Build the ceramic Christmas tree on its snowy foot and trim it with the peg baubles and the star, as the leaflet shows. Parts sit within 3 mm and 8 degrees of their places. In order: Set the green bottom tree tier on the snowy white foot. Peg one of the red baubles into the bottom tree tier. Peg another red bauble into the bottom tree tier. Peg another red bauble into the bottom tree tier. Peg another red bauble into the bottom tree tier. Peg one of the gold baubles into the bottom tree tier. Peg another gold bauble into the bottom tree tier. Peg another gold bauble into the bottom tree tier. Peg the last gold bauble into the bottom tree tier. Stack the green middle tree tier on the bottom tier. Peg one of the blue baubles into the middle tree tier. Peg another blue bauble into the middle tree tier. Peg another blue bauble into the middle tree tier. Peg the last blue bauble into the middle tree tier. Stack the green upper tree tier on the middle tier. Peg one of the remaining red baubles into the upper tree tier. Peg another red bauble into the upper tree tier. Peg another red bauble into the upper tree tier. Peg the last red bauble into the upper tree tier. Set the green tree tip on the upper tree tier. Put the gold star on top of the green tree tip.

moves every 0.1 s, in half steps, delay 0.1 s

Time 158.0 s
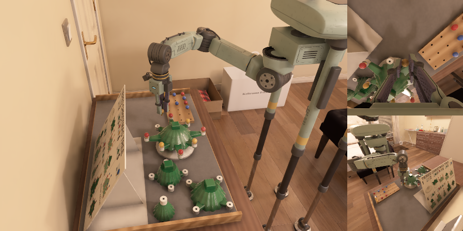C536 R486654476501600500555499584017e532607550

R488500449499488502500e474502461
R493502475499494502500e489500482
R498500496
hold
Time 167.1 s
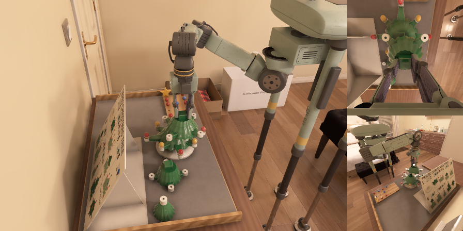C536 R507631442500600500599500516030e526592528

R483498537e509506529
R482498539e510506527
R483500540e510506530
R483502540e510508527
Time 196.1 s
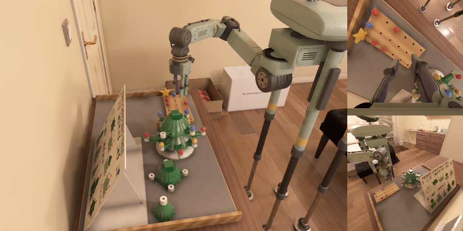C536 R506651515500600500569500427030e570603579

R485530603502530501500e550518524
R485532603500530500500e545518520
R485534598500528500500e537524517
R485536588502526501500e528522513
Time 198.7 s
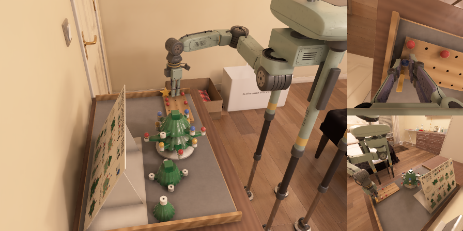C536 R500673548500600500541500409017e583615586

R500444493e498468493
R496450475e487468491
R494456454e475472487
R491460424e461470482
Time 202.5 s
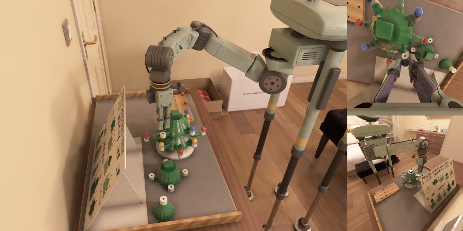C536 R489640439500600500541500409017e524591521

R503522502
R502520501
R502518501
R500516500
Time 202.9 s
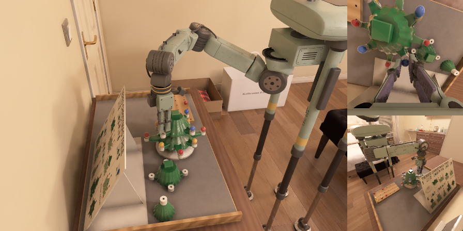C536 R490645439500600500541500409017e524593522

R500510500
hold
hold
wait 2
R500504500
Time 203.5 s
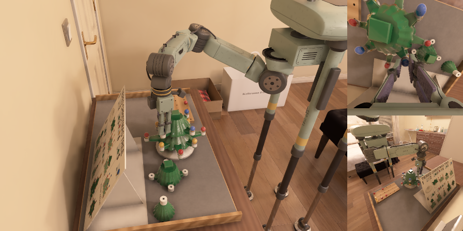C536 R490646439500600500541500409017e523594522

R500506500
R500508500
R500504500500502500510
R500502500500502500508
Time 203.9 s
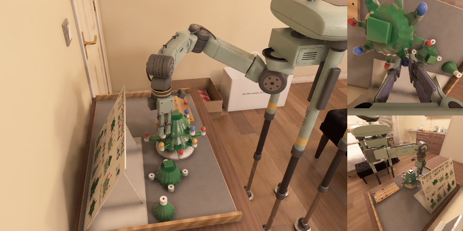C536 R490647439500600500541500409017e523594523

hold
hold
R500498500
R500480500
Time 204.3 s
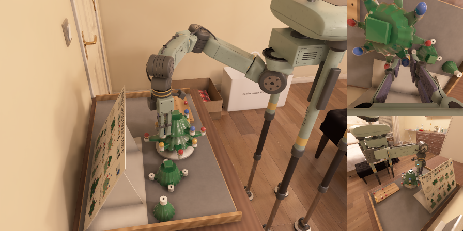C536 R490648439500600500540500408026e523595523

R501460498500500500520
R503460490500502500500
R504474478500506500500e492508477
R505490466500510500500
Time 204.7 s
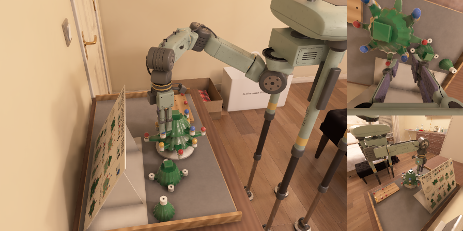C536 R490641438500600500539500408037e524592521

R505498462500512500500
R507500460500512500500
R507506463500510500500
R505522462500510500500
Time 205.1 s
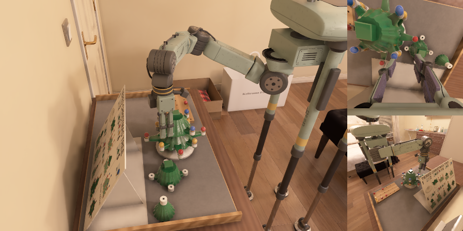C536 R492640429500600500531500405046e521594513

R508540459500512500500
R507560453500514500500e488520466
R508572449499516502500e487524463
R509568454499514502500e489524467
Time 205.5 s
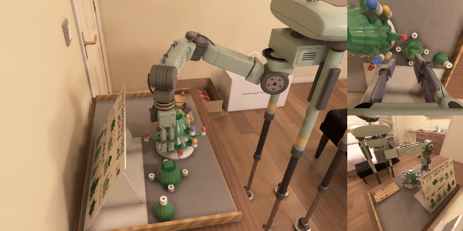C536 R493650421500600501523501403046e520597507

R509552464500510500500
R504526481498506499500
hold
hold
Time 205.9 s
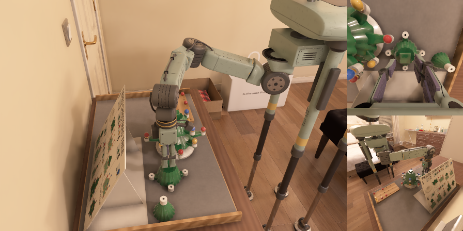C536 R494659414501600500516500401046e518601501

R500500500
hold
R500500500
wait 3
R504510501
R506522502
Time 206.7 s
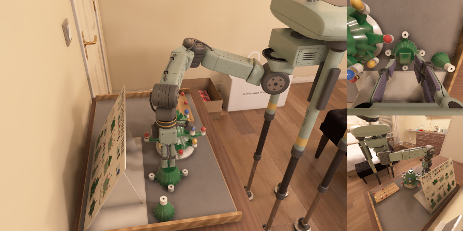C536 R495659414500600500516500401046e518602502

R504532501
R502534501
R502524501
R500508500
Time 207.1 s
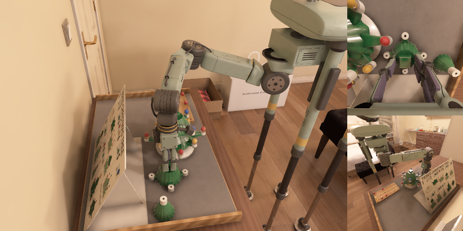C536 R495665415501600500516500401046e517604502

hold
hold
R500500500500500500474
hold
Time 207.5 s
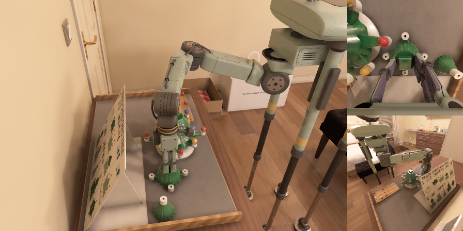C536 R495666415501600500516500401045e517605502

hold
hold
hold
hold
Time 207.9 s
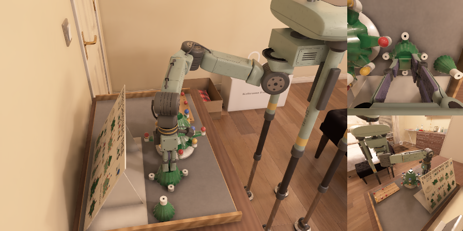C536 R495666415500600500516500401030e517605502

hold
hold
R500496500
R500474500e506480499
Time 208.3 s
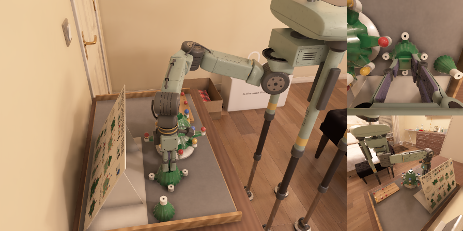C536 R495666415501600500516500401029e517605502

R500446500
R500426503
R501414506
R500402510e517454500
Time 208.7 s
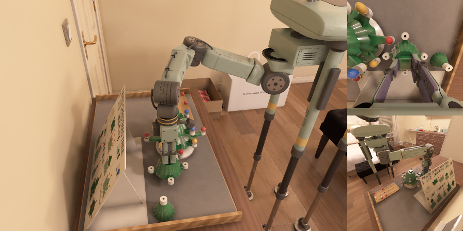C536 R495654415500600500516500401029e518600502

R501394513e520448500
R503396517e520452503
R505404521e518458506
R506420536e519464521
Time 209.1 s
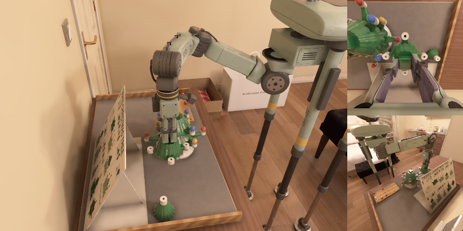C536 R496631419501600500516500401029e523589503

R509430551
R510444564
R511454567
R509472556
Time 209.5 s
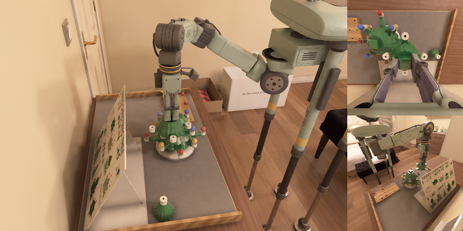C536 R498620429500600499516499401029e526584510

R507488548e514492542
R507498542
R508498540
R507498542
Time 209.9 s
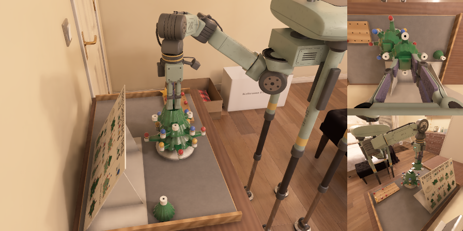C536 R499617440500600500516500401029e529583521

R507500542
R507500542
R507500542e515500538
R505500544e518498540
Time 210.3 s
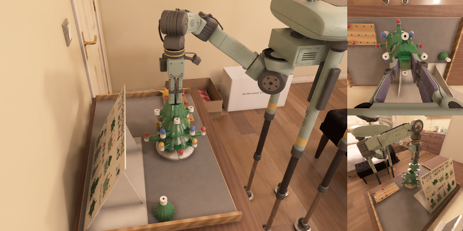C536 R501617448500600500516500401029e530584528

R507502542
R504502528
hold
hold
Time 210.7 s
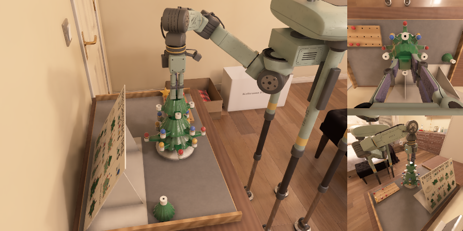C536 R502618455500600500516500401029e533584535

hold
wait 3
R500510500
R500524500
R500528500
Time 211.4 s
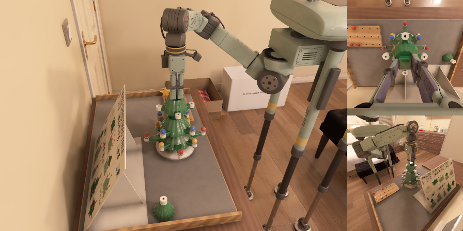C536 R502619455500600500516500401029e533585535

R500526500
R500522500
R502520501
hold
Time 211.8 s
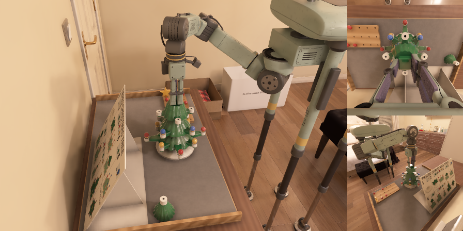C536 R502625455500600500516500401029e532588537

hold
R500500500
hold
R500500500499500502512
hold
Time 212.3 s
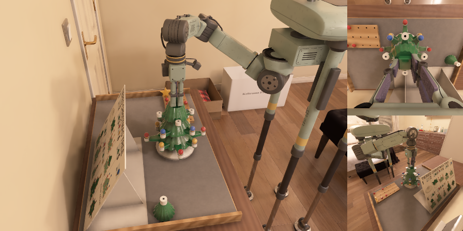C536 R502626455500600500516500401030e532588537

hold
hold
R500498500
R500476500
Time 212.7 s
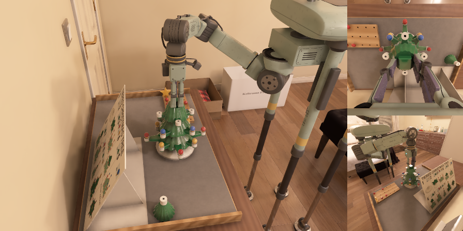C536 R502626455500600499516499401042e532588537

R499456502500500500488e508476489
R499456509500502500500
R497468520501506498500
R496486536500510500500
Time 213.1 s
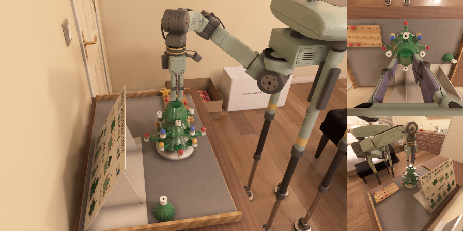C536 R502618456500600500515500401034e534585536

R493500547500512500500
R492516561500516500500
R491528573500520500500e530514557
R490548582500522500500e536520566
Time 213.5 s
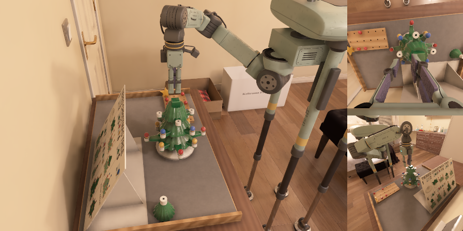C536 R500619467500600499505499400030e537586543

R488564588501522498500e537532569
R490574589501524498500e537540569
R490576589500524500500e541542567
R489572586502522501500e541540559
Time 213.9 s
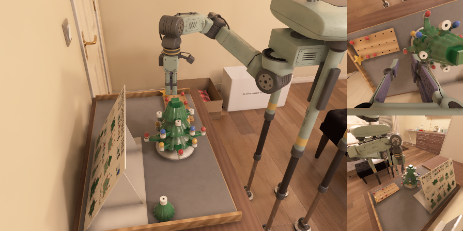C536 R498633485500600500488500401030e545592557

R488574588502524501500e542542555
R488574588500524500500e544542552
R489574586500522500500e545540547
R491574587501522498500e544538542
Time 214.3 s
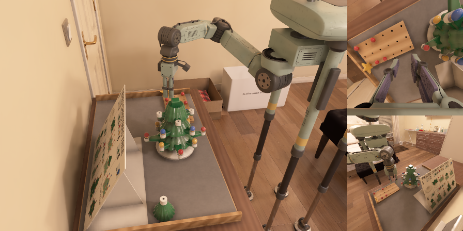C536 R495650506500600500469499405030e556603572

R490574585500522500500e543536536
R489570579500522500500
R493562564502518501500
R494552545502512501500
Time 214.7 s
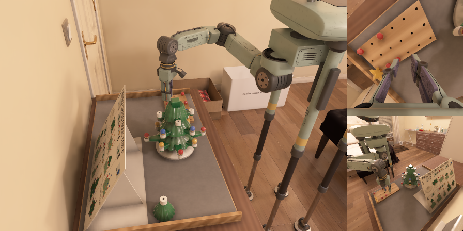C536 R493665522500600500455500411030e564611578

R497546528502508501500
R498542513
R499540504
R500526500
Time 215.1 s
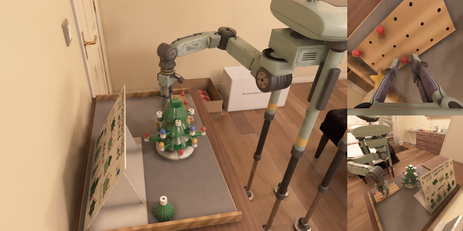C536 R493674526500600500452500412030e565616580

hold
hold
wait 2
R500500500500500500483
hold
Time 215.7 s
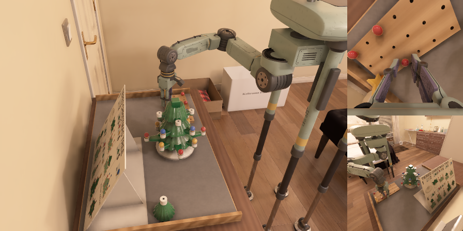C536 R493675526500600500452500412030e565617580

hold
hold
hold
hold
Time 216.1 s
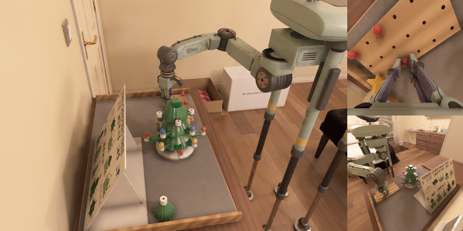C536 R493675526500600500452500412018e565617580

R500500500500500500493
R500500500500500500504
R500488500e503486500
R500466500
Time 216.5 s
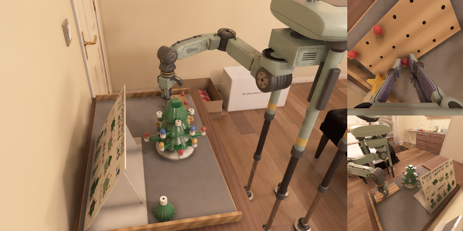C536 R493675526500600500452500412017e565617580

R499450492
R498448479498498499500
R495448456500494500500
R492446432500492500500e458466469
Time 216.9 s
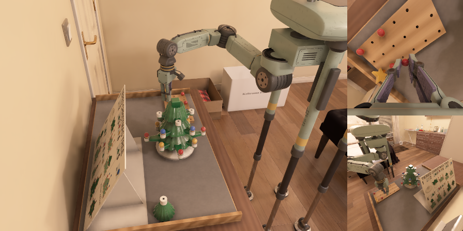C536 R492666523500600500453500412017e564612579

R492442413500492500500e448460460
R491442407500492500500e444464454
R491440404500490500500e443466449
R491440404498490499500e444464442
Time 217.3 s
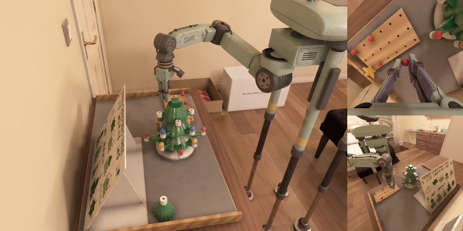C536 R490652503500600500459500409017e551603568

R491442404498490499500e446464438
R490444406500490500500e448466435
R490442406500490500500e452464430
R491442404500490500500
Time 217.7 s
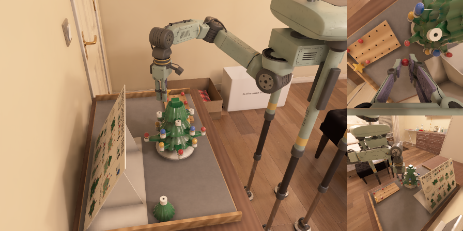C536 R488640483500600500466500406017e540595554

R491442407499490502500
R492448413499490502500
R492458422500492500500
R495472439500494500500e480482446
